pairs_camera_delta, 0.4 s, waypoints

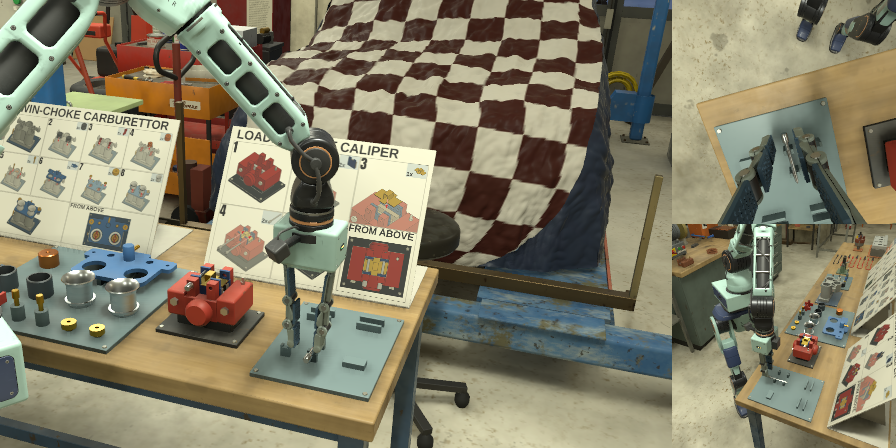R -45 167 1094, -5 93 36, -95 -15 26, 27. Base. Camera 627, 4 -93 -37

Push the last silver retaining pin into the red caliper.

position x=-1 y=+30 z=+12 rotation rx=+0.1 ry=+0.1 rz=-0.3
